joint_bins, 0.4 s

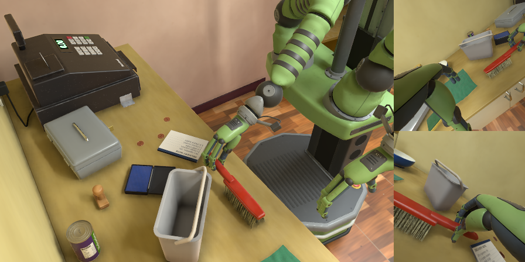R joints -79 71 -47 91 -66 12 114, 629 257 57, 36 5 -93, 92 13 36, 19, tips 14 27 147, 24 60 144, 7 61 144. L joints 39 -2 -1 108 18 35 -59, 469 579 192, 0 0 -100, -100 0 0, 118, tips 15 27 141, 23 -110 144, 6 -110 144. Torso joints 418. Camera 958 883 868, -28 -67 -69, -91 41 -2

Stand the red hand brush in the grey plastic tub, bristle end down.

130 112 136 124 127 144 102 8 128 128 128 128 128 128 128 128 128 128 128 128 128 128 128 128 255 128 128 128 128 128 128 128 128 128 128
